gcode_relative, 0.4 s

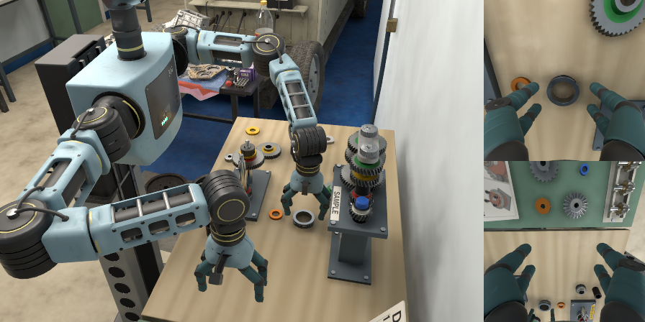R 363 -390 165, 0 0 -100, -100 5 0, 94, tips 19 -56 131, 19 55 131, -19 55 132, -19 -55 131. L 480 -37 44, 0 0 -100, 100 -5 0, 72, tips 19 44 131, 19 -44 131, -19 -44 131, -19 44 131. Base. Camera 506 -870 828, -18 78 -60, 98 19 -5

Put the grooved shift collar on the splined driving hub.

T1 G91 G1 X-0.3 Y-0.3 Z0.0 A0.0 B0.0 C0.0 S94.4
T2 G91 G1 X-2.2 Y-1.5 Z-19.2 A0.0 B0.0 C0.0 S61.7
T2 M100 (thumb) 0.2 -5.7 -0.1
T2 M100 (index) 0.0 6.0 -0.1
T2 M100 (middle) 0.0 5.2 0.0
T2 M100 (ring) 0.0 -5.5 0.1
M100 (base) -0.3 -0.3 0.0
